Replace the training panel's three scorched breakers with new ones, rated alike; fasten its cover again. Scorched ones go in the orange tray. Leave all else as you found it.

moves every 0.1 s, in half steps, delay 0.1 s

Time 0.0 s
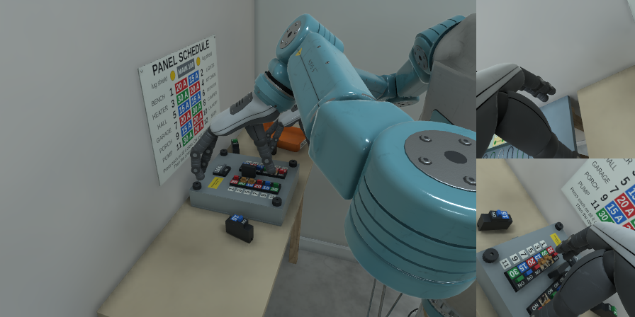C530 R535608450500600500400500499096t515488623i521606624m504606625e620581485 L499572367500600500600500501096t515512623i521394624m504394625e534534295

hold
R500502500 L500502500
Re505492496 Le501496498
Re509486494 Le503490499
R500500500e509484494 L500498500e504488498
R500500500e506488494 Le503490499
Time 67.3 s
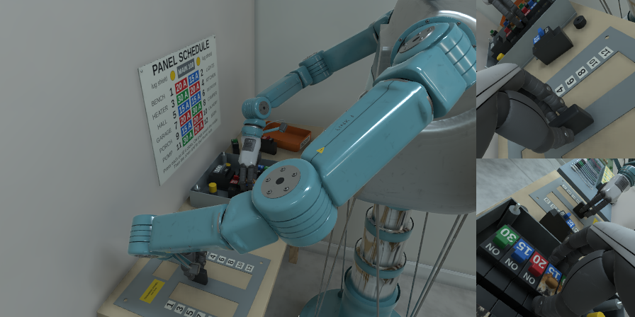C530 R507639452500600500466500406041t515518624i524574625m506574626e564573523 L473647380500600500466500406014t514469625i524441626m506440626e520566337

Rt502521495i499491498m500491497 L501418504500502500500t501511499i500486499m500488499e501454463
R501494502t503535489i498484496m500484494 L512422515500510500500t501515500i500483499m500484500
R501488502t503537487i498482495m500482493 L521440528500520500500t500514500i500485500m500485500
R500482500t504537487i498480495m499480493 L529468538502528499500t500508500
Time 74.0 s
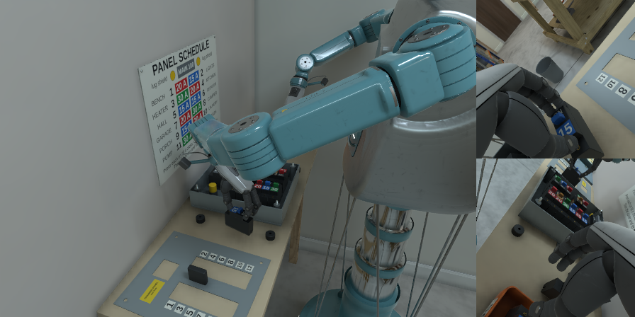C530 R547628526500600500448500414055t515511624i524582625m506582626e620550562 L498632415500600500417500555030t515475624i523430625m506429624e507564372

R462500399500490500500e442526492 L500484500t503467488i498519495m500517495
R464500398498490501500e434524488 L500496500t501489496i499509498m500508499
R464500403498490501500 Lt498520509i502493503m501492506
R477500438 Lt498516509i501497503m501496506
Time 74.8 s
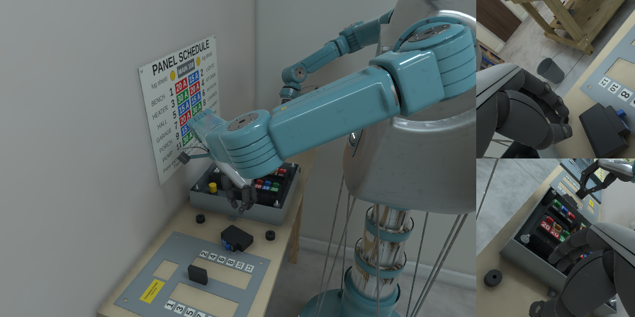C530 R538628501500600500455500411055t515512624i524582625m506582626e604557558 L498631415500600500417500555005t515462624i524441625m507443625e507563371

R499500498 Lt500503500i500499500m500498500
R494500485500498500500 L500500500500494500500t500511500i500492500m500490500
R487500464500496500500 L500500500500488500500t500516500i500486500m500485500e496492495
R476500436500494500500 L500500500500474500500t500518500i500483500m500483500
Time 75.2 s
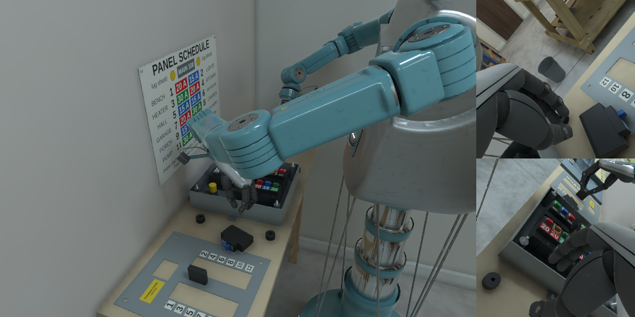C530 R537628498500600500457500410055t515512624i524582625m506582626e602558557 L498631415500600500414500552019t515470624i524436625m507436625e506562371

R469500416500492500500 L499500498500458500500t500519500i500482500m500482500e499494481
R466500404500490500500 L499500498500436500500t500519500i500482500m500482500
R465502400500490500500 L499500498500416500500t500518500i500483500m500482500
R468512409498492501500 L502502499500404500500t500518500i500483500m500483500
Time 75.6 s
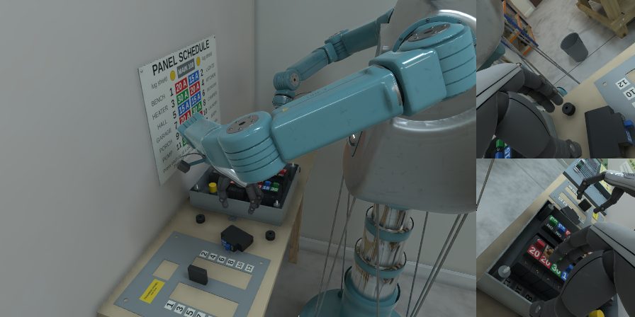C530 R530629478500600500463500407055t515512624i524582625m506582626e587564549 L498631415500600499400500509065t515493625i524413626m507413626e508562364

R475522426498492501500 L500500500501402502500t500513500i500488500m500488500
R486532456 L500500500503402501500
R494536485501498502500 L500500500502404499500
R500534500 L500500500500404500500
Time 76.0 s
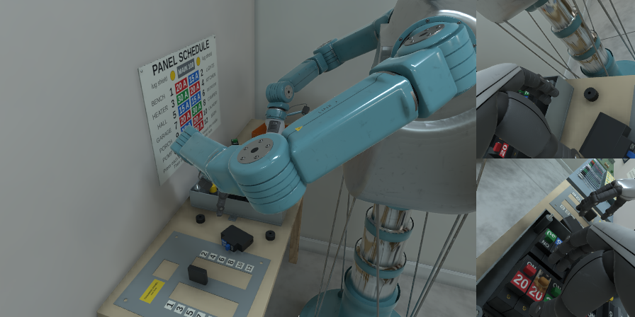C530 R526635468500600500466500406055t515512624i524582625m506582626e580569542 L498631415500600499419499441090t515506625i524401626m507401626e513564347

R501530502 L500500500500402500500e537488420
R500518500e497502499 L500500500503402501500
R500506500 L500500500503404501500
L502500499502408499500e539496449
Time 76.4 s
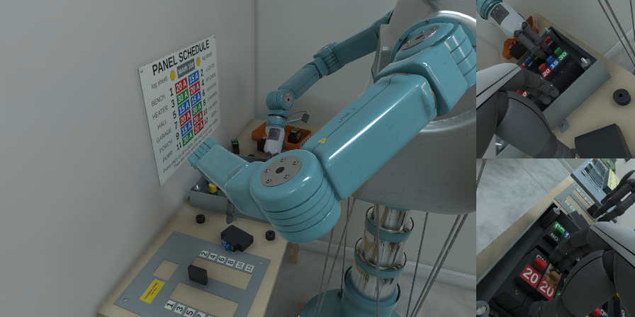C530 R526639468500600500466500406055t515512624i524582625m506582626e579570541 L498631415499600499478499402090t515506625i524401626m507401626e521561332

L504500500502412499500e546520462
L503500501500418500500e546534474
L500500500500426500500
L496500500503446497500
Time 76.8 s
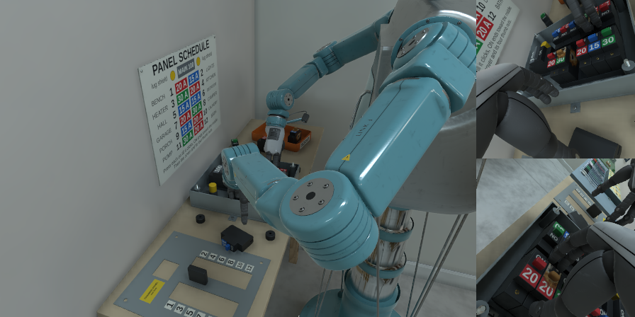C530 R526639468500600500466500406055t515512624i524582625m506582626e580570541 L499631415500600499537499407090t515506625i524401626m507401626e530567326

L495502498505470492500
L494508496508484486500
L493512492512488481500
L492514490516486475500
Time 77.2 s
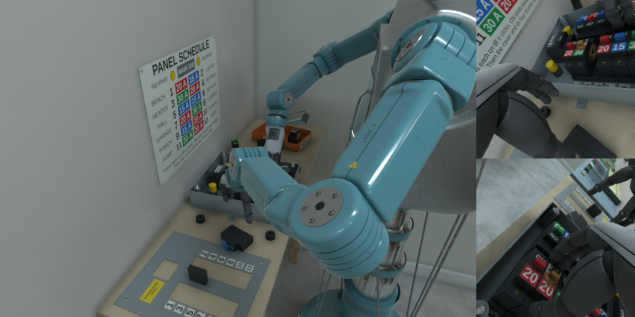C530 R526639468500600500466500406055t515512624i524582625m506582626e580570541 L498632414510599506552500415090t515506625i524401626m507401626e531567325

L491514488518486474500
L491514488518484474500
L492514490518484474500
L492516490520484473500
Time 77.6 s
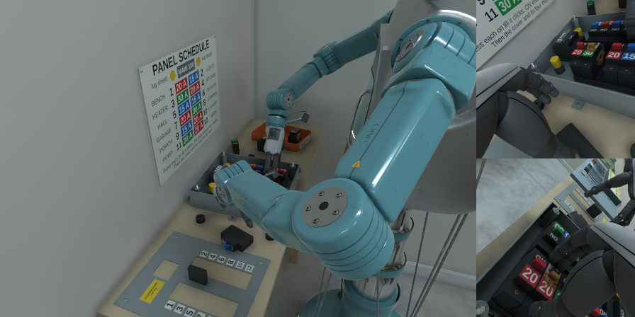C530 R526639468500600500466500406055t515512624i524582625m506582626e580570541 L497635413527594521562500421090t515506625i524401626m507401626e532566324

L492516490521484475500
L494516489521484477500
L494518489521484477500
L494522489524486478500
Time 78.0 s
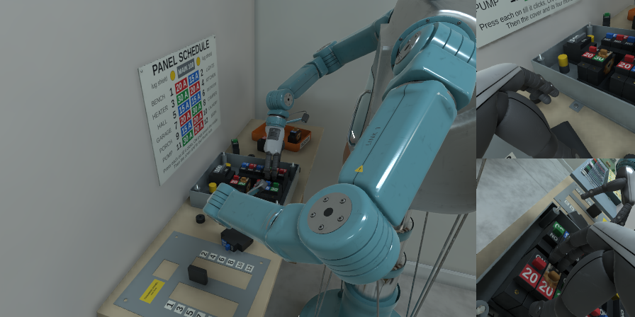C530 R526639468500600500466500406055t515512624i524582625m506582626e580570541 L496638411540583539570500429090t515506625i524401626m507401626e534569324

L494524489524486478500
L497532491519486482500
L498542494511492490500
L499544498507496495500
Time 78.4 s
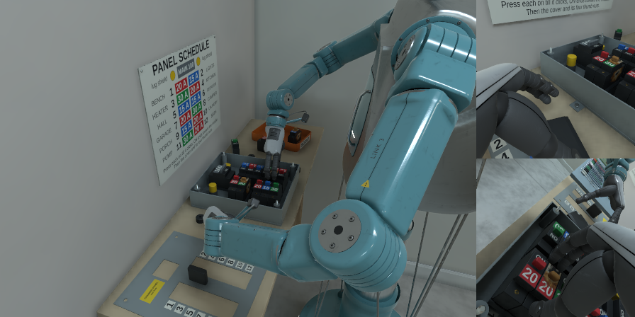C530 R526639468500600500466500406055t515512624i524582625m506582626e580570541 L495645409545572553576500435090t515506625i524401626m507401626e539578327

L498536501
L500532500
L500528500
L502520499
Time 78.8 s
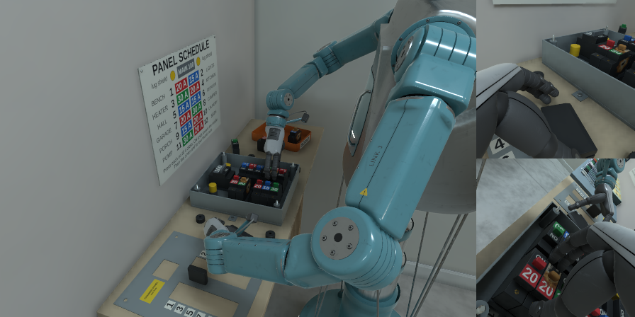C530 R526639468500600500466500406055t515512624i524582625m506582626e580570541 L495652410545570555577500436090t515506625i524401626m507401626e540583331

L500508500
hold
hold
Rt500501500m500499500 Lt500501500
R499500498t500505500i500495500m500495500 L498500501t500496500i500504500m500504500
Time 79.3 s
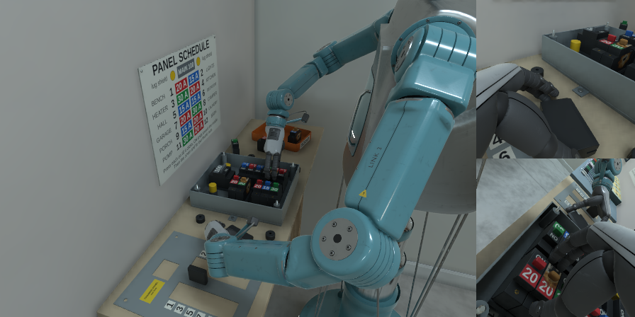C530 R526639468500600500466500406055t515512624i524582625m506582626e580570541 L495653410545570555577500436090t515506625i524401626m507401626e540583332

Lt500496500
Rt500505500i500495500m500495500 Li500504500m500504500
Rt500504500i500495500m500495500 Lt500497500i500503500m500504500
Rt500504500i500495500m500495500 Lt500497500i500503500m500504500
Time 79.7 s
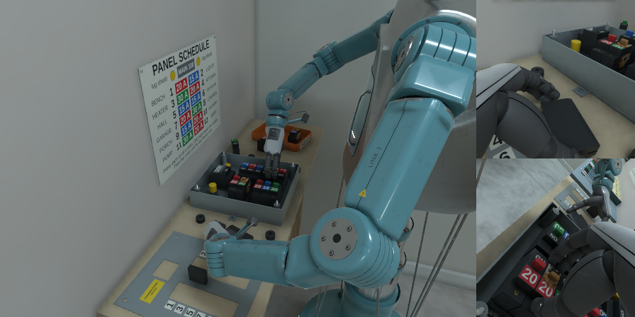C530 R526639468500600500466500406043t515517624i524576625m506575626e579570541 L495653410545571555577500436081t515502625i524406626m507406626e540583332

Rt500504500i500495500m501498500 Lt500497500i500503500m500504500
R501500502t500505500i500497500m500497499 Lt500497500i500503500m500505500
Rt501520496i499491498m500490497 Lt500497500i500504500m500505500
R501496502t503533490i498484496m499483494 Lm500505500
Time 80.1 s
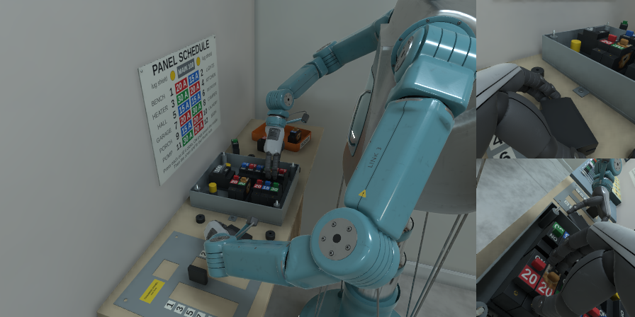C530 R526639468500600500466500406038t515520624i524574625m506574626e579570541 L495653410545571555577500436073t515499625i524410626m507411626e540583332

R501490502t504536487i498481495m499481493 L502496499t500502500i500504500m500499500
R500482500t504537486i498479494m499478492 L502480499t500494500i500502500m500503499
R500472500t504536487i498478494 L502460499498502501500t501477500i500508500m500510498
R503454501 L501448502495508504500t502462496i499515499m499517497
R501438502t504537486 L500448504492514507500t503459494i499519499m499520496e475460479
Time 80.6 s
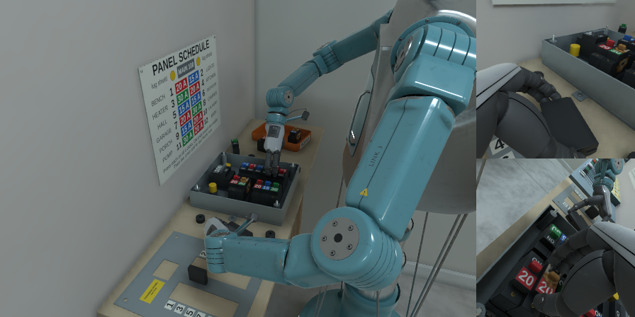C530 R527635468500600500466500406037t515521624i524573625m506573625e579568543 L495647410545571553576500435070t515497625i524412626m507412625e539579328

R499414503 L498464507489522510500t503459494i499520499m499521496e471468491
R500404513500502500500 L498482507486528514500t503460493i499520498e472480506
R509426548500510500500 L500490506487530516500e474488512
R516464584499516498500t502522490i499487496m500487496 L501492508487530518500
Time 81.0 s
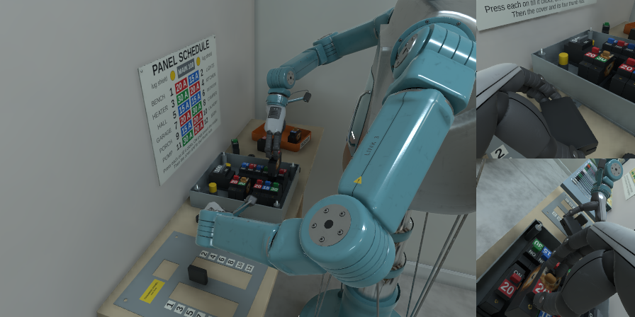C530 R527617470499600500465500406000t518547616i522557621m505556620e582560549 L495641410547580539564500423069t515496625i524412625m506412625e533574328

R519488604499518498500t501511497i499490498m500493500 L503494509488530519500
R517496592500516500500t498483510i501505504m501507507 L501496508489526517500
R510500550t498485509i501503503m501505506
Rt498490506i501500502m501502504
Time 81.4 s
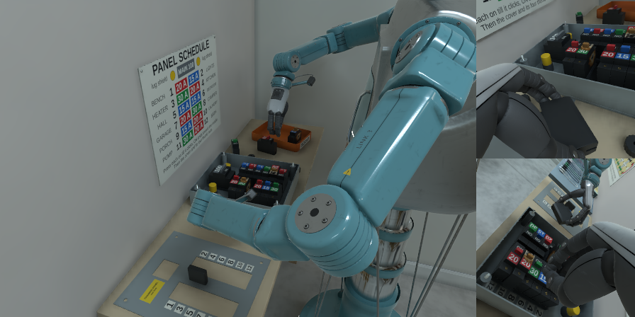C530 R530614489499600500454499411000t517544621i523559625m506554623e595556556 L495640411542588523548500412069t515496625i524412625m506412625e530573330

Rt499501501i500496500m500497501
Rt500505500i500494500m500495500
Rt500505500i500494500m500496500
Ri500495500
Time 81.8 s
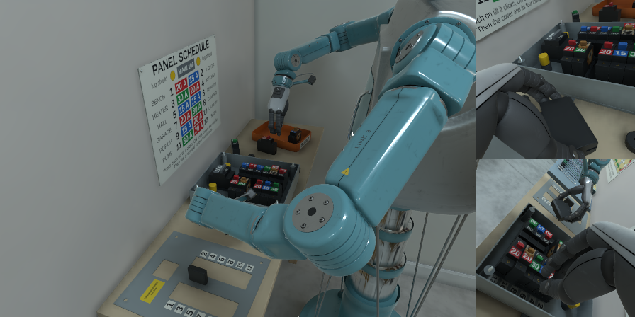C530 R530614490500600500454500411000t515541624i524556626m506552625e595556556 L495641411542588523548500412069t515496625i524412625m506412625e530573330

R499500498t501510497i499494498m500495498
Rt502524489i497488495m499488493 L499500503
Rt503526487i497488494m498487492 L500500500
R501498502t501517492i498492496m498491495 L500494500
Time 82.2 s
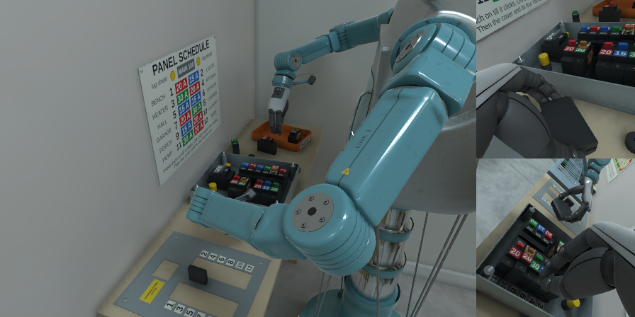C530 R530614489500600500454500411000t516545624i524551625m508550625e594556556 L495641411542588523548500412069t515496625i524412625m506412625e530573330

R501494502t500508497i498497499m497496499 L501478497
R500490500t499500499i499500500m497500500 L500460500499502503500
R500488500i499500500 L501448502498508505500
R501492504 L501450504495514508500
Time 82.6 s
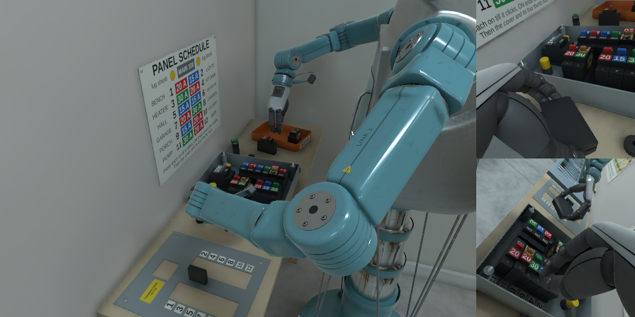C530 R530613490500600500454500411000t516544623i524553625m506550625e595555557 L495635411542588522546500411069t515496625i524412625m506412625e529569328

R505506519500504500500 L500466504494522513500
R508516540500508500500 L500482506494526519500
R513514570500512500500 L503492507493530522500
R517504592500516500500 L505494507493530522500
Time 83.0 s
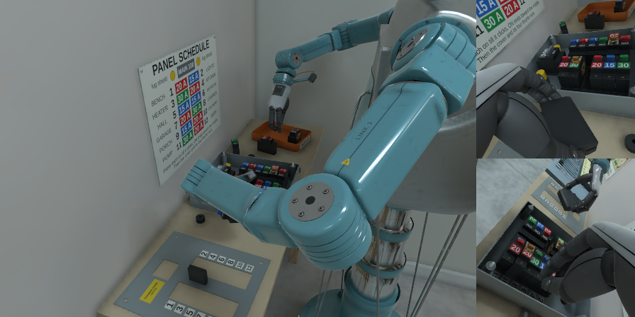C530 R532614496500600500451500413000t516543623i524553625m505550625e601554559 L495629412534593512531501405069t515496625i524412625m506412625e527567329

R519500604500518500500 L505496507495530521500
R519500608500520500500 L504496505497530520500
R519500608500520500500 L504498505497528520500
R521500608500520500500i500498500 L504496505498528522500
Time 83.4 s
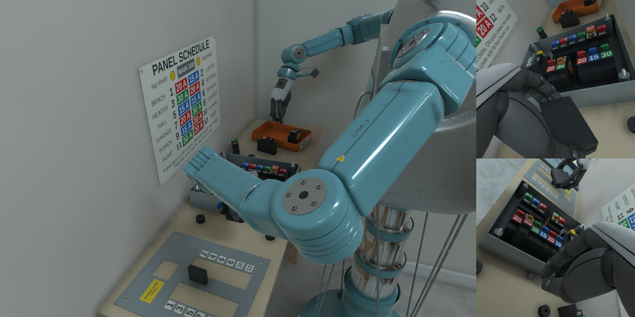C530 R536614518499600500439499421000t516543623i524553625m505550625e615549562 L495628413520598502509500400069t515496625i524412625m506412625e525567331

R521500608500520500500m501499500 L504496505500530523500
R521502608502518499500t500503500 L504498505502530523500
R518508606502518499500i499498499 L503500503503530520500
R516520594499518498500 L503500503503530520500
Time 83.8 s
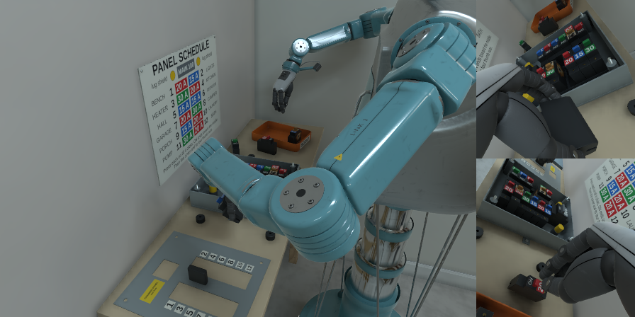C530 R540614541499600500429500430000t516543624i524552626m506550625e624545562 L495628414504600500488500401069t515496625i524412625m506412625e525567331

R510550562500512500500 L505500502504528522500
R506576528e484520497 L505500502506528521500
R503572507 L504500500508530521500
R499548503 L503500501508530521500
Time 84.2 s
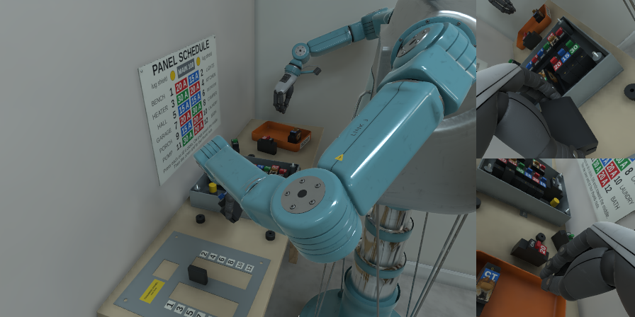C530 R542626552500600499424499435000t516544624i524552626m506551625e622548562 L496628414488599504466500406069t515496625i524412625m506412625e526567330

R502524499 L503500501510528520500
R502508499 L503500501511528519500
L502502499511530519500
L502502499513530517500
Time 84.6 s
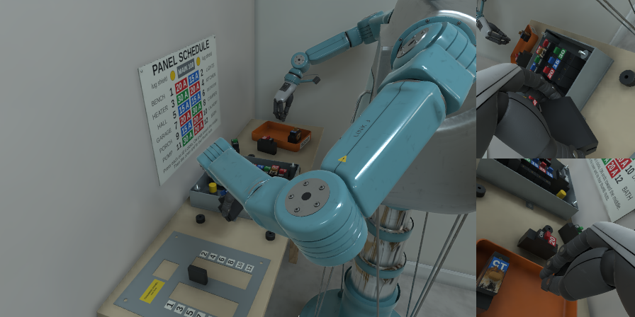C530 R542631552500600500424500435000t516544624i524552626m506551625e621550562 L496628415476596516447500415069t515496625i524412625m506412625e527567329

Rt500502499 L502502499513530517500
L503502501515528518500e504498494
L500502500515528518500
L500502500516530515500
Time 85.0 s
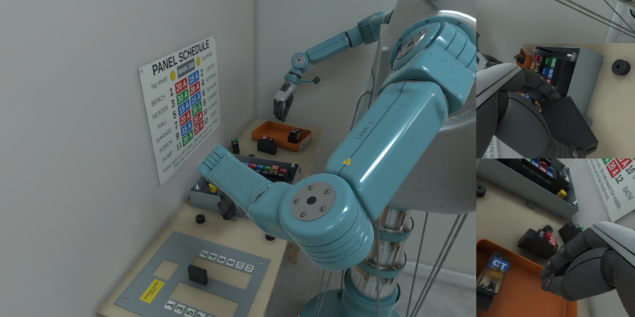C530 R542631552500600500424500435000t516543624i524552625m506551625e621550562 L496628416469590531430500429069t515496625i524412625m506412625e528567327

L500504500518530513500
L502506499518530513500
L500506500518530513500
L500510500518528513500
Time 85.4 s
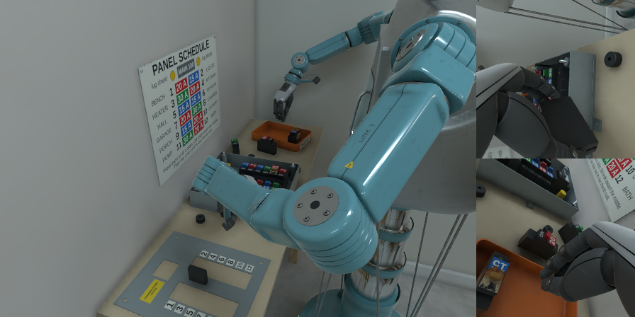C530 R542630552500600500424500435000t516543624i524552625m506551625e621550562 L496629416469581549416501446069t515496625i524412625m506412625e530570328

L498522501519526510500
Rm499499499 L500540500515522507500
L500562500508512504500
L500576500501504502500
